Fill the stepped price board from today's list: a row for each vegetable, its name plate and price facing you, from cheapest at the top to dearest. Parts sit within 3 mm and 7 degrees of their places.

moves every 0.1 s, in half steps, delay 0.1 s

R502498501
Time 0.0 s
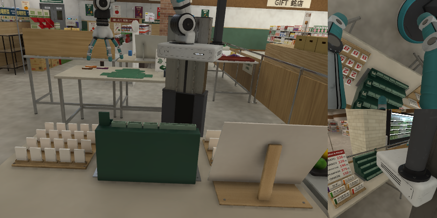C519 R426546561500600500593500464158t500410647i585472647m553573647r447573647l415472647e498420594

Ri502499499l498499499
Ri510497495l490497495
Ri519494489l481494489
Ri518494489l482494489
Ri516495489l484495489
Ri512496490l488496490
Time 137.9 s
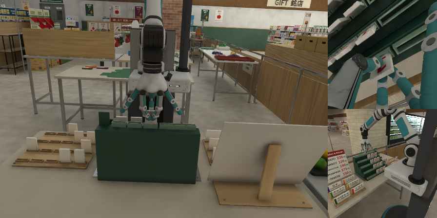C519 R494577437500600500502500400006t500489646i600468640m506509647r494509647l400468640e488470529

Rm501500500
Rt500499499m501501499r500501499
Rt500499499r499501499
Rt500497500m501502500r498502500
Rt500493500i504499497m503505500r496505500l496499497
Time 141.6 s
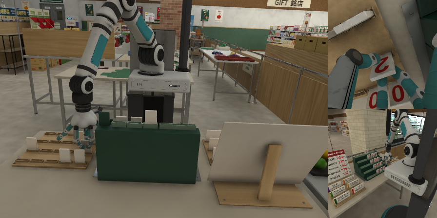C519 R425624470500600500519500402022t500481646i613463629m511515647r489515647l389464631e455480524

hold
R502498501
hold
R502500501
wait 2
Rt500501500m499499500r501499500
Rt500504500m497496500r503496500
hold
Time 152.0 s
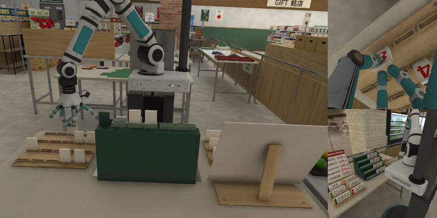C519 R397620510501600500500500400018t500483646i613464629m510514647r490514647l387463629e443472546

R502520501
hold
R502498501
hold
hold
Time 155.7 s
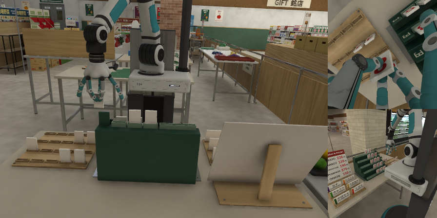C519 R439577483499600500500500400005t500489646i589471645m507508646r494508647l410471645e475457559

R559462409
R556464406
R553466407
R553470407
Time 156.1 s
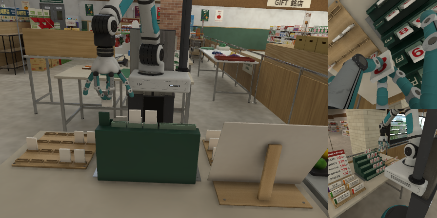C519 R451569464500600501500501400005t500489646i589471645m506509646r494509647l411471645e477459550

R551476413
R546484422
R537494437
R527508453
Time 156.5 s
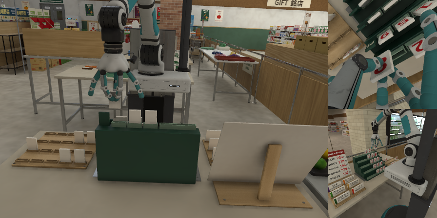C519 R463564444500600501500501400005t500489646i589471645m506509646r494509647l411471645e478465538

R517518472
R506526489
R500522500
R499510502
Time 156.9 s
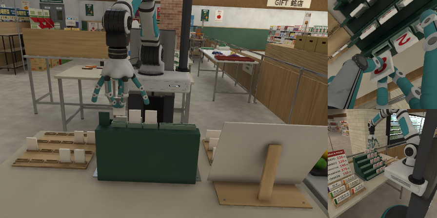C519 R467567437500600501500501400005t500489646i589471645m507509646r494509647l411471645e479469531

R499500502t500510494
hold
hold
hold
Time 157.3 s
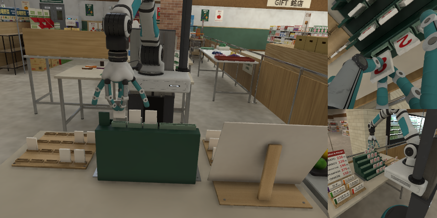C519 R467569437500600500500500400005t500489646i589471645m506509647r494509647l411471645e479469531

hold
R498498503
hold
R496498502
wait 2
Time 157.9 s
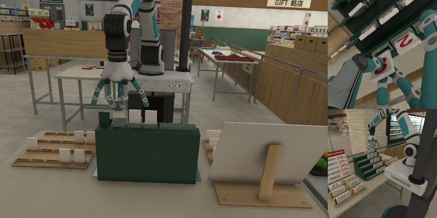C519 R466569437500600500500500400005t500489646i589471645m506509647r494509647l411471645e479469531

R500508503
R500518503
R500526503
R499528502
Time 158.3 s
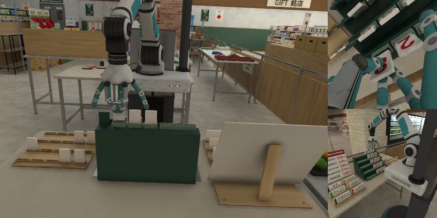C519 R467572437500600500500500400005t500489646i589471645m506509647r494509647l411471645e479469530

R499524502
R499518502
hold
hold
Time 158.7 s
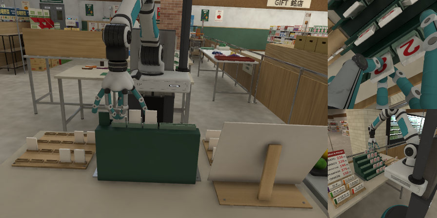C519 R467577437500600500500500400005t500489646i589471645m506509647r494509647l411471645e479471528

hold
Rt500507496m496496497r505496497
Rt500502499m498498499r502498499
Rt500499500m501500500r499500500
Rr499500500
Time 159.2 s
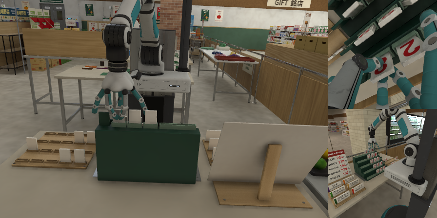C519 R467577437500600500500500400006t500489646i589471645m507509647r494509647l411471645e479471528

Rt500499500m501501500r499501500
hold
Rt500497499m502503499r498503499
Rt500496499m502504499r497504499
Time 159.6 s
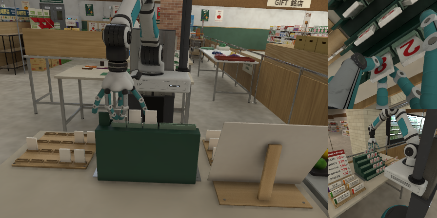C519 R467577437500600500500500400009t500487646i589471645m508510647r492510647l411471645e479471528

Rm502503500r498503500
Rt500499500i511496493l489496494
R498496503t500500501i517494489l487496492
R499474502t500500501i518494488l484495489
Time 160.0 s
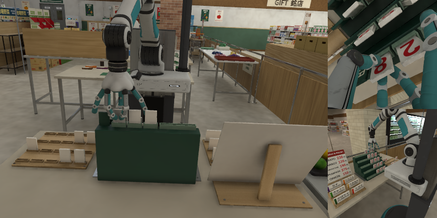C519 R467577437500600500500500400017t500483645i591471645m510513646r490513647l409471644e479471528

R500450503i514496490l488496491
R508428506l490497493
R517422514i505498496
R534432522i503499497l495498496
